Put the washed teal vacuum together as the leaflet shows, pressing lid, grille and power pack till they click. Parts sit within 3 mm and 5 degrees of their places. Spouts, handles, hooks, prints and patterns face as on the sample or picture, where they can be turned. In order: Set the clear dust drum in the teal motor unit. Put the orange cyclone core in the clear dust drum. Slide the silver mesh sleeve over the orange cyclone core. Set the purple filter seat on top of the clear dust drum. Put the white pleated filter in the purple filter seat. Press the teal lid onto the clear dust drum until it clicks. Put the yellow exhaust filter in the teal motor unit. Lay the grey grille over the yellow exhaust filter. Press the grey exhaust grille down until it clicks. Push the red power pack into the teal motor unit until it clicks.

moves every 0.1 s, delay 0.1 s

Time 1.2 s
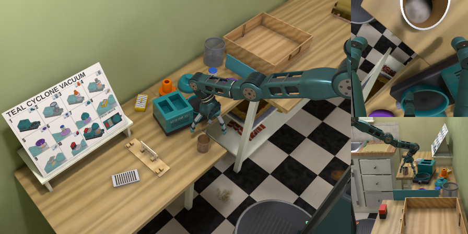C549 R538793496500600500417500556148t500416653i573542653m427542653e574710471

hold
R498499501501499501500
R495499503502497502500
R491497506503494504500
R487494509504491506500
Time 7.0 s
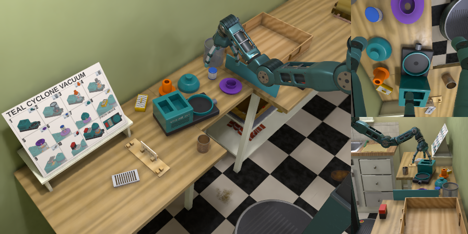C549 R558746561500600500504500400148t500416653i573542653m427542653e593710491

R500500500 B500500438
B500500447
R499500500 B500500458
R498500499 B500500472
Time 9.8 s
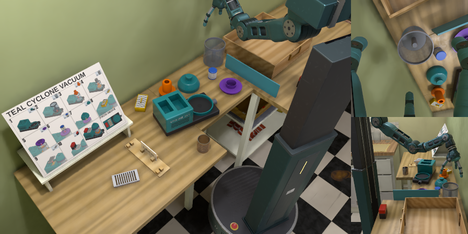C549 R559747639500600500484500401148t500416653i573542653m427542653e582710564

hold
hold
R497500495500498500500
R495502490500496500500
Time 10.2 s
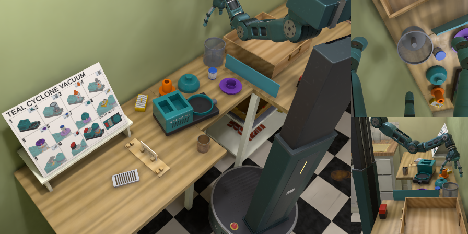C549 R559746638500600500484500401148t500416653i573542653m427542653e582710564

R494507488500494500500
R495513488500493500500
R496525490500492500500
R497535494500491500500
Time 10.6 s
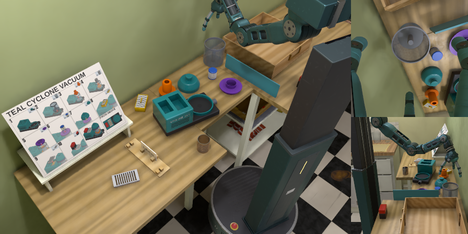C549 R557751633500600500493500400148t500416653i573542653m427542653e582715560

R499538497500491500500
R500535499500492500500
R500527499500494501500
R500517499500496501500
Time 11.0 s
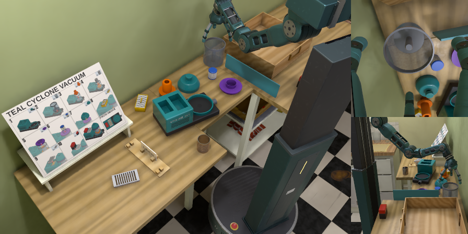C549 R556766632500600500506500400148t500416653i573542653m427542653e584721556

R500508500
R500503500500499500500
hold
hold
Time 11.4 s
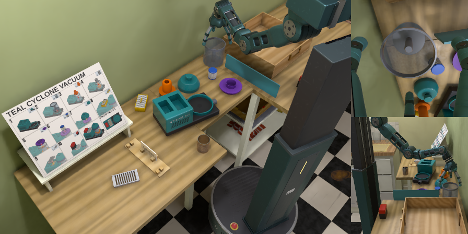C549 R556770632500600500509500400148t500416653i573542653m427542653e585722555

R500502501t500505500i495497500m505497500
R500505501t500511500i491495500m509495500
R499509500t500503501i496498502m504498502
R499514500t500499500i500500499m500500499
R500515500t500501499i498499499m502499499
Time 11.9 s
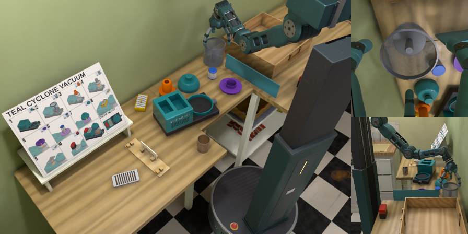C549 R556772632500600500509500400136t500424653i566538653m434538653e585722555

R500514500t500503499i498499499m502499499
R500512500t500504500i497499500m503499500
R500511500501500500500t500503501i495497501m505497501
R500509499t500509502i488493502m512493502
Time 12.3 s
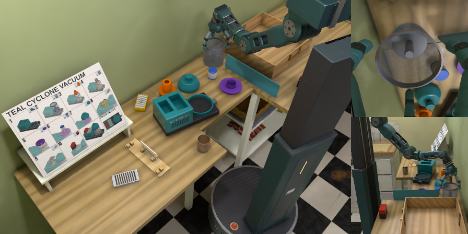C549 R556778632500600500509500400133t500424652i565537653m435537653e585722555

R500506500t500503500i498499500m502499500
R500504500t500502499i499499499m501499499
Ri504502499m496502499
R500501500t500502499
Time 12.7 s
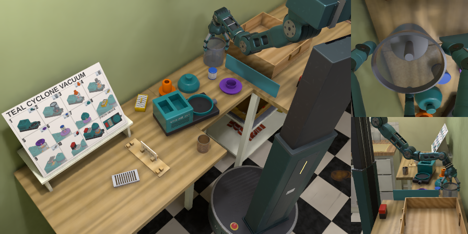C549 R556781632500600500509500400121t500430653i559534653m441534653e585723555

R500501500t500504500
Rt500505500
Rt500505500
Rt500502500i497498500m503498500
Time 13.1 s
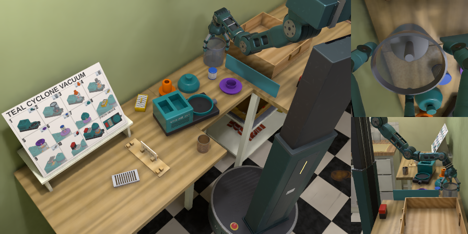C549 R556781632500600500509500400122t500433653i561535653m438536653e585723554

Rt500505501i491495501m510495501
Rt500510500i484491501m516491501
Rt500513500i482490501m518490501
hold
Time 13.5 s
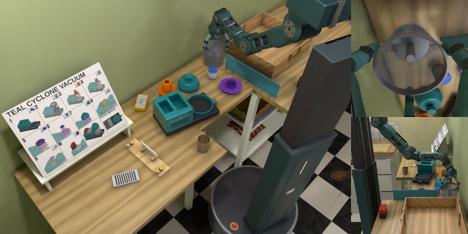C549 R556781632500600500509500400114t500437653i558533653m442533653e585723554

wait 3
R500492500
R499483499
R495473494500499500500
R491467486500498500500
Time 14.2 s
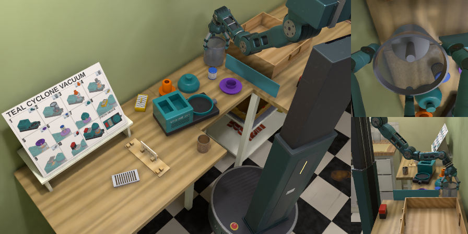C549 R556778632500600500509500400114t500437653i558533653m442533653e585723554

R485466475500496500500
R480470465499494499500
R477477457499492499500
R476483454500491500500
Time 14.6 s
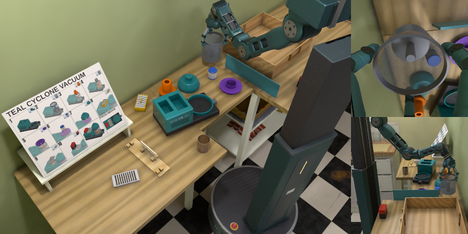C549 R550764622500600501514501401114t500437653i557533653m442533653e583726549

R477488452499491500500
R479491451499490500500
R480494450499490500500
R482496448499490500500
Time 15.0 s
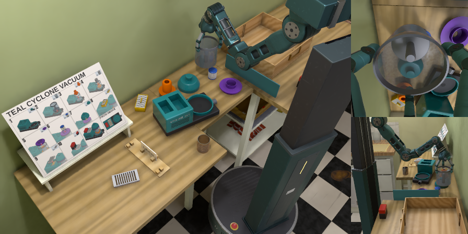C549 R540758602500600501528501404114t500437653i557533653m442533653e581732538

R484497447499490500500
R486499447499489500500
R488500447499488499500
R490501447499488499500
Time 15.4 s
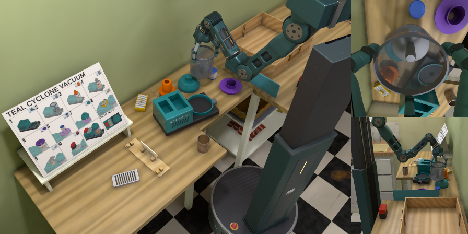C549 R533757579500600501543501410114t500437653i557533653m442533653e581738526

R492501446500488500500
R494502446500488500500
R496504446499487500500
R498505447499487500500
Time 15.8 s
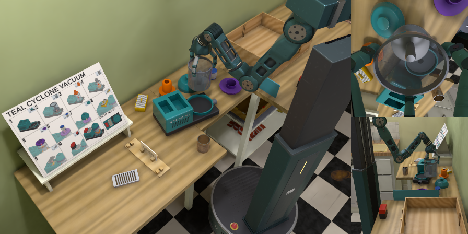C549 R529758555500600501558501419114t500437653i557533653m442533653e584742515

R500508452499488500500
R502511460499489500500
R502511473499492500500
R501510485499496500500
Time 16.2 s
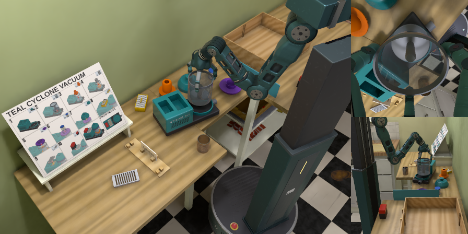C549 R529761534500600501572501431114t500437653i557533653m442533653e590745506

R501507495
R500504499
hold
R500500500
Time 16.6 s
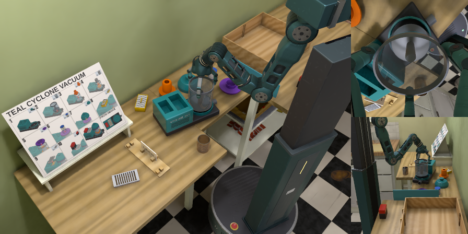C549 R529765530500600500575500434114t500437653i557533653m442533653e594746504

hold
hold
R501502505
R502504509
R501505507
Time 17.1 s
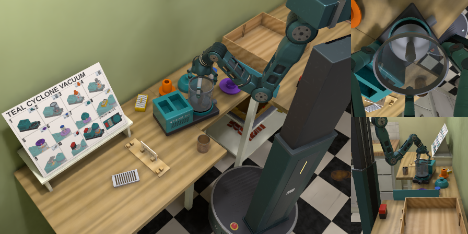C549 R530765532500600500575500434114t500437653i557533653m442533653e594746504

R500506503500500501500
R500506500
R500506499
R500507499
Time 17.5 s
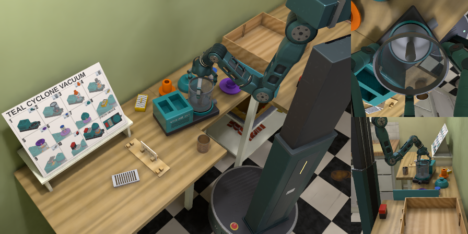C549 R530768533499600500575500434114t500437653i557533653m442533653e596747504

R501507500
R500506501
R500504500
R500502500
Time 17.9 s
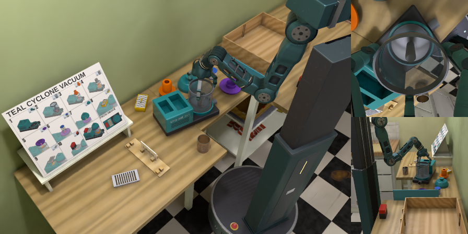C549 R530771533500600500575500434114t500437653i557533653m442533653e597747504

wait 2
Rt500506500i492495501m508495501
Rt500501500i500500501m500500501
Rt500499500i501500500m499500500
Rt500498500i501501500m499501500
Rt500498500i501501500m499501500
R500499500t500497500i502501500m498501500
R500499500t500491500i506504500m494504500
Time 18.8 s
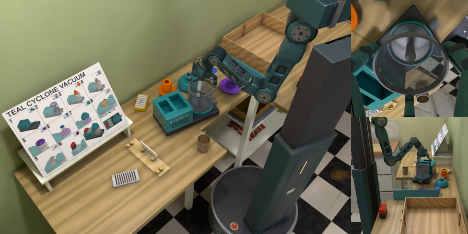C549 R530771533499600500575500434119t500435653i560534653m440535653e598747504

Rt500491500i505503499m495503499
Rm497502499
hold
R500499500t500499500
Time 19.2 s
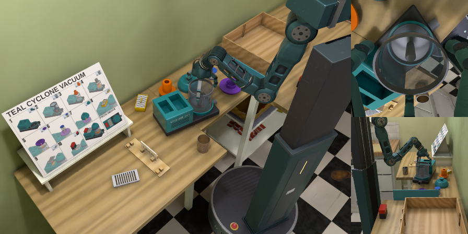C549 R530771533499600500575501434133t500426653i565537653m435537653e597747504

R500493500
R500485500
R499477501
R497471502t500503500i497499500m503498500
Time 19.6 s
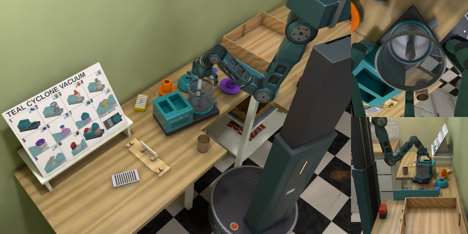C549 R530768533499600500575501434134t500425653i565538652m435538652e596747504

R490473506t500509500i493496500m507496500
R481480512t500512500i490494500m511494500
R470490520500501499500i489494500m511494500
R462497526500502499500t500506500i489494500m511494500
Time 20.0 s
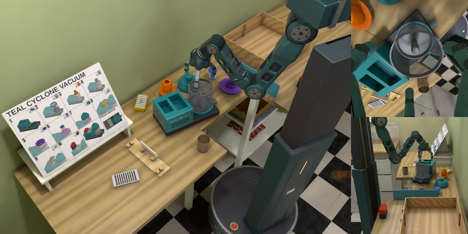C549 R525757536499600500575501434118t500433653i559534652m442534652e585744508

R459502529500502500500t500504500i489494500m511494500
R458505530500502501500t500505500i489494500m511494500
R459510530500502501500t500507500i489494500m511494500
R461515530500502501500t500508500i496497500m504497500
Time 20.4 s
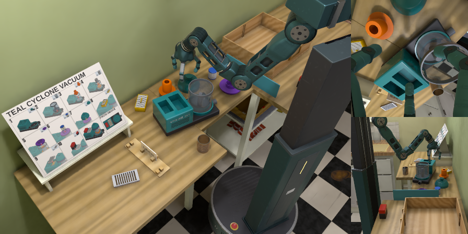C549 R508757548501600500573499432093t500440653i546526652m455526652e571737515

R465523528501502501500t500509500i496498500m504498500
R470530525t500509500i497498500
R478535519501501501500t500501500i498499500
R486535512t500504499i491495498m509495498
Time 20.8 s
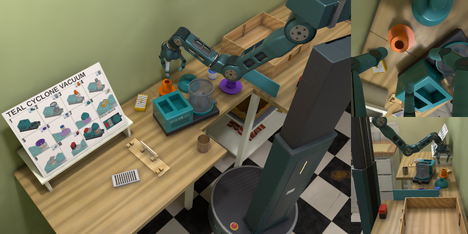C549 R493767560501600500571499430076t500451653i539523652m461523652e562729521

R494529505t500505500i499499500m501499500
R498521502t500505500i496498500m504498500
R500511500i503502501m497502501
hold
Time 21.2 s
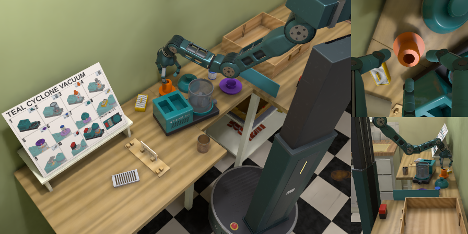C549 R489779563501600500571500430067t500456652i535520652m465520652e561728523

hold
hold
R499505498t500503500i497499500m503499500
R499510496t500505500i496498500m504498500
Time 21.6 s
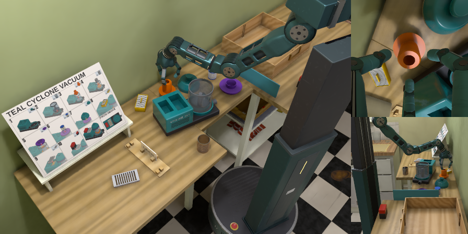C549 R489780563500600500571500429069t500456653i537521652m463521652e561728523

R500513497t500502500i498499500m502499500
R500513499t500505499i493496499m507496499
R500511500t500505500i496498500m504498500
R500508501i496498500m504498500
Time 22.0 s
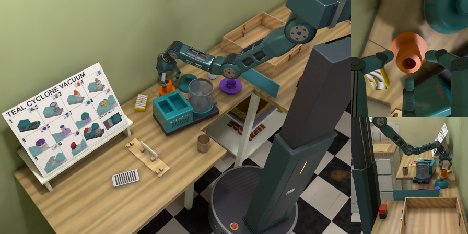C549 R489785562500600500571500430058t500462652i532518652m468518652e561728522

R500505500t500504500i496498500m504498500
R500502500t500505500i496498500m504498500
R500501500t500505500i496498500m504498500
Rt500505500i496498500m504498500
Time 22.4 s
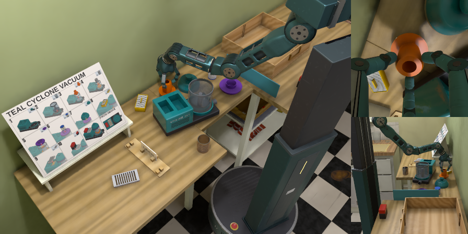C549 R488787562500600500571500430048t500467652i528516652m472516652e561728522

Rt500502499i498499499m502499499
Rt500506498i492496497m508496497
R500500500t500510496i487493495m513493495
R500495500t500511496i486492495m514492495e500495501
R500488500e500488501
R500484500e500484501
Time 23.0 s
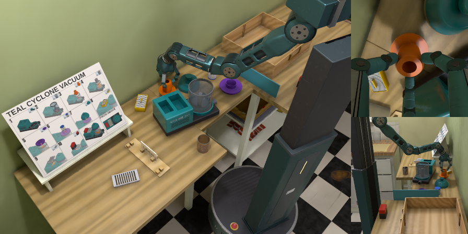C549 R488786562500600500571500429044t500469652i526515652m474515652e561728522

R500487500e500487501
hold
R500498500
hold
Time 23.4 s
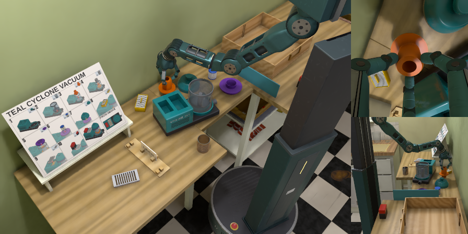C549 R488782562500600500571500430044t500469652i526515652m474515652e561723522

hold
R501498500
R501492500
R501484500
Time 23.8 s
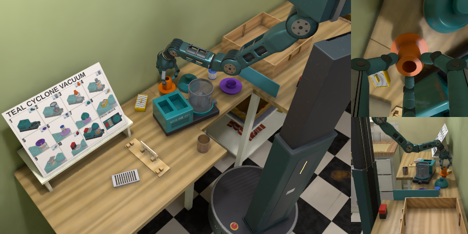C549 R489781562500600500571500430044t500469652i526515652m474515652e561723522

R501473499
R503465497
R506457494499500500500
R510453492
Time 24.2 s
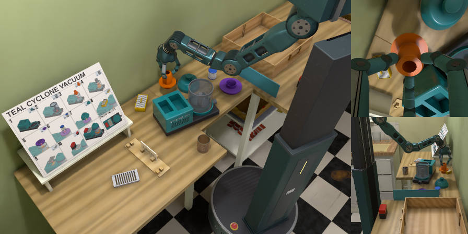C549 R490769561500600500571500429044t500469652i526515652m474515652e561723522

R515453488500499500500
R521455484
R527461479
R532468476499499499500
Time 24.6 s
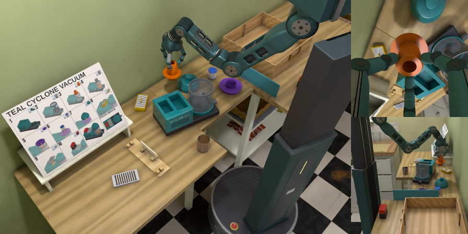C549 R497749555499600500571501430044t500469652i526515652m474515652e562724520

R536476473499498499500
R539482472500498499500
R542488471500498499500
R542494472499498499500
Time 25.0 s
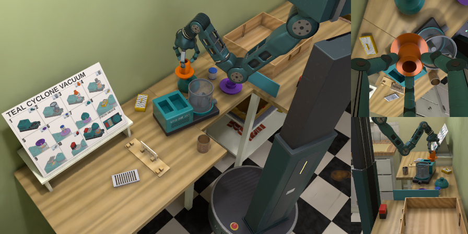C549 R513739544499600501573502432044t500469652i526515652m474515652e568729516

R539500475499498499500
R533504479
R523509486500499499500
R512511493
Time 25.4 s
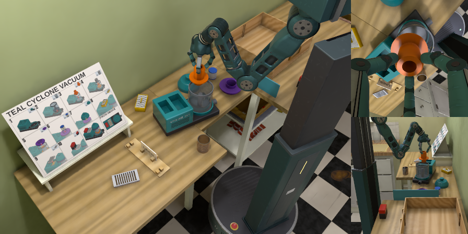C549 R528740534499600500575501434044t500469652i526515652m474515652e578735510

R505507497
hold
hold
R499504500499500499500
